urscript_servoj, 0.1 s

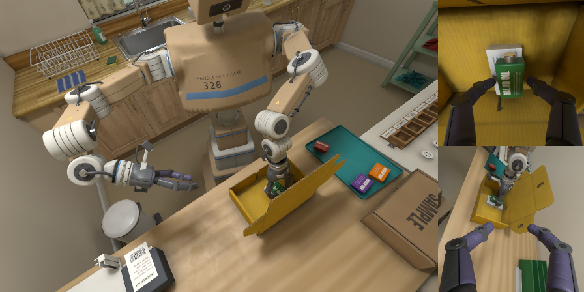R joints 105 40 -90 58 -64 55 90, 526 -200 1144, 11 86 -50, 73 28 63, 56, tips 0 -37 146, 0 36 147. L joints 102 -10 -122 57 -67 12 90, 515 89 900, 23 9 -97, -35 94 0, 51, tips 0 34 146, 0 -34 146. Torso joints 499. Base. Camera 783 -116 1609, -60 3 -80, 19 97 -12
servoj([1.8372, 0.6926, -1.5622, 1.0118, -1.1215, 0.9540, 1.5782]) # right
rq_move(142) # right
set_thumb([0.000, -0.037, 0.146]) # right
set_index([0.000, 0.036, 0.147]) # right
servoj([1.7802, -0.1703, -2.1209, 0.9929, -1.1636, 0.2135, 1.5685]) # left
rq_move(152) # left
set_thumb([0.000, 0.034, 0.146]) # left
set_index([0.000, -0.034, 0.146]) # left
set_torso([0.499])
set_base([0.000, 0.000, 0.0000])

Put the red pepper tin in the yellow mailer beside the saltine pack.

servoj([1.8371, 0.6935, -1.5612, 1.0132, -1.1217, 0.9532, 1.5785]) # right
rq_move(141) # right
servoj([1.8451, -0.1616, -2.0875, 1.0111, -1.2122, 0.2501, 1.5594]) # left
rq_move(151) # left
set_thumb([0.000, 0.035, 0.146]) # left
